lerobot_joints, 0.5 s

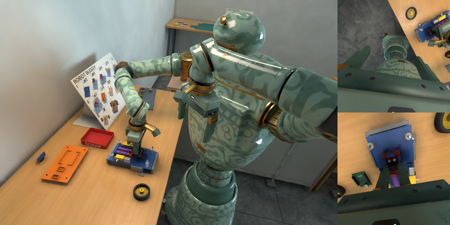R joints 85 38 -91 120 -139 106 94, 401 -133 76, 1 -1 -100, 71 70 0, 22. L joints 142 33 -98 121 162 -104 117, 333 103 350, 0 0 -100, 0 -100 0, 110. Torso joints 292. Base. Camera 682 445 728, -49 -66 -57, -84 54 9
{"right_j1.pos": 84.6, "right_j2.pos": 38.3, "right_j3.pos": -90.7, "right_j4.pos": 119.9, "right_j5.pos": -138.8, "right_j6.pos": 106.2, "right_j7.pos": 93.6, "right_grip.pos": 20, "left_j1.pos": 142.5, "left_j2.pos": 33.0, "left_j3.pos": -97.8, "left_j4.pos": 121.2, "left_j5.pos": 162.1, "left_j6.pos": -104.2, "left_j7.pos": 117.0, "left_grip.pos": 100, "t1.pos": 292.5, "forward.pos": 0.0, "left.pos": 0.0, "turn_left.pos": 0.0}

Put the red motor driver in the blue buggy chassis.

{"right_j1.pos": 83.2, "right_j2.pos": 39.0, "right_j3.pos": -90.9, "right_j4.pos": 119.7, "right_j5.pos": -139.3, "right_j6.pos": 104.8, "right_j7.pos": 93.5, "right_grip.pos": 0, "left_j1.pos": 142.5, "left_j2.pos": 32.9, "left_j3.pos": -97.8, "left_j4.pos": 121.1, "left_j5.pos": 162.1, "left_j6.pos": -104.2, "left_j7.pos": 117.0, "left_grip.pos": 100, "t1.pos": 292.5, "forward.pos": -0.1, "left.pos": -0.2, "turn_left.pos": 0.0}
